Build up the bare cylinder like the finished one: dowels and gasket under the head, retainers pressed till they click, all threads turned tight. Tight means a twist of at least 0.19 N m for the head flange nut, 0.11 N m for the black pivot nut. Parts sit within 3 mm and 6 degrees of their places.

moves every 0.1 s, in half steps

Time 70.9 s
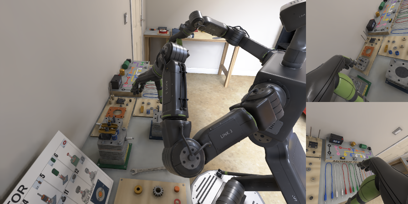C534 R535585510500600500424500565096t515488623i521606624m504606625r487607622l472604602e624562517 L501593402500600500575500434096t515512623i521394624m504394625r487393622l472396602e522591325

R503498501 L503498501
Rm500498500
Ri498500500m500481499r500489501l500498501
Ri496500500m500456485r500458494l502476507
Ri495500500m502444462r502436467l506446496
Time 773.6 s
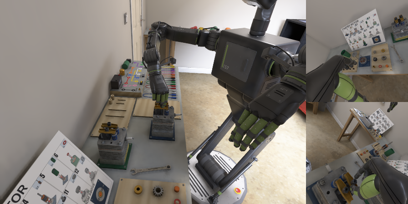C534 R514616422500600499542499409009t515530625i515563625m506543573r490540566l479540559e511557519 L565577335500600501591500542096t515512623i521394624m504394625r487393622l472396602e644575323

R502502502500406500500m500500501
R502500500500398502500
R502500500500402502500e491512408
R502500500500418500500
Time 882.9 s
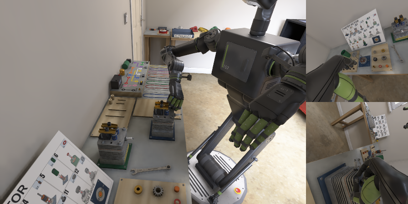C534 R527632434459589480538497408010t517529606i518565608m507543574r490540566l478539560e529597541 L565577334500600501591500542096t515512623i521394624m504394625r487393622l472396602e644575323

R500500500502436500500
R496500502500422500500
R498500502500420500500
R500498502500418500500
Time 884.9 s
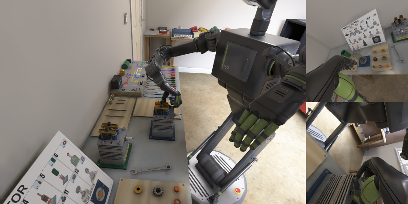C534 R528632433495589454599498484002t517534606i519559608m507543573r490540565l478539559e520593528 L565577334500600501591500542096t515512623i521394624m504394625r487393622l472396602e644575323

R500500504500538500500t503519488i503481487m500500497r500500497l501501497
R500500504500538500500t504521487i503479486m500500497r500500497
R500500504500538500500m500500497r500500497l501500498
R502500504498538500500m500500497r500500497l500500498
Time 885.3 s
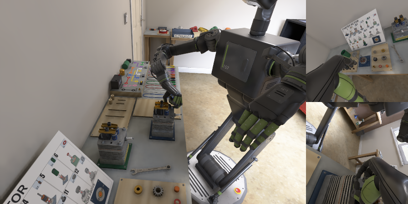C534 R528632433482589458590498457001t517535605i519558608m507543569r490540562l479540556e523592535 L565577334500600501591500542096t515512623i521394624m504394625r487393622l472396602e644575323

R500500504498538500500m500500497l500500498
R500500502500538500500m500500497r500501497l500500498
R500502502500540500500
R500502504500540500500t505521486m500500497r500501497l500501498
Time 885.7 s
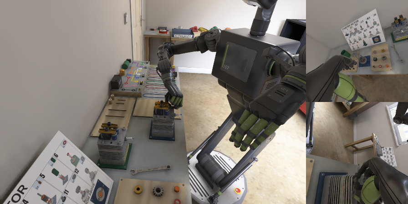C534 R527632433471589464575498433001t516535606i518558608m507543566r490541558l479540554e526592540 L565577334500600501591500542096t515512623i521394624m504394625r487393622l472396602e644575323

R500502504500538500500
R500502504500538500500
R500502504498538500500i505480486m500501499r500501499l500501499
R502502504500538500500
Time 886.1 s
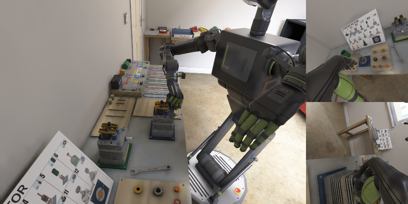C534 R526632433462588473553497415000t514536606i519557607m507543564r490541557l478541552e528593541 L565577334500600501591500542096t515512623i521394624m504394625r487393622l472396602e644575323

R504502506500530500500
R508502508
Ri504482488m500501500r499501499l500500499
hold
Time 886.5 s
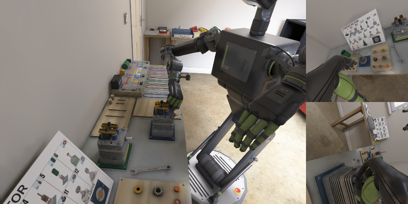C534 R526632433459588478541496409000t514537606i519556607m507545563r490543556l478542551e528596541 L565577334500600501591500542096t515512623i521394624m504394625r487393622l472396602e644575323

Rt508519488i504483489
Rt504509494i502491495
Rt500499500i500500499m500499500r501499501l500500501
Rt500497500i500502500
Rt500495501i499504500
Rt502492502i499507500m500499503r500499502l501499502
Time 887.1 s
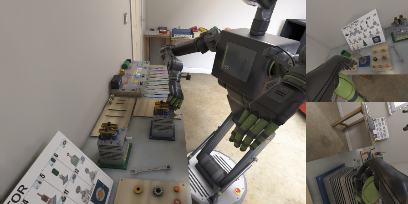C534 R527632434459588478541496409002t513534606i518559608m507544563r490542556l477542551e529596541 L565577335500600501591500542096t515512623i521394624m504394625r487393622l472396602e644575323

Rt504492502i499507500m500500506r500499504l501499503
Rt504495500m500500506l501498505
Rt503500499i500501500m500500506r500499506l500500503
Rm499500505l500500503
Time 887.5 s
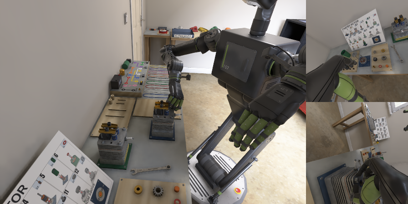C534 R527632434459589478541497409013t517527607i517566608m507544570r491540561l478540556e529596541 L565577334500600501591500542096t515512623i521394624m504394625r487393622l472396602e644575323

R500498502500500500500i500499500m499500504r500500505l501499503
Rt500501500l501499503
R502498502
Rm500500501
hold
